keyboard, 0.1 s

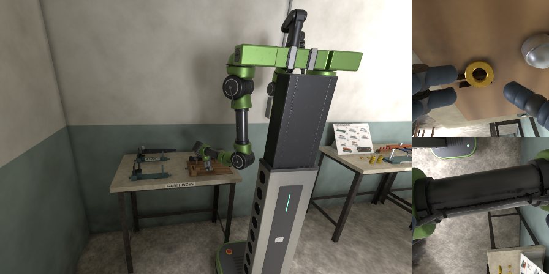R 554 39 1244, 0 100 0, -18 0 98, 126, tips 0 -75 146, 12 74 147, -12 74 147. L 68 714 1255, 39 92 8, 7 -11 99, 40, tips 0 29 129, 12 -28 130, -12 -28 130. Base. Camera 1584, 2 35 94, 100 -5 0

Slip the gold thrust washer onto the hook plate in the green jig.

L> d1 f4
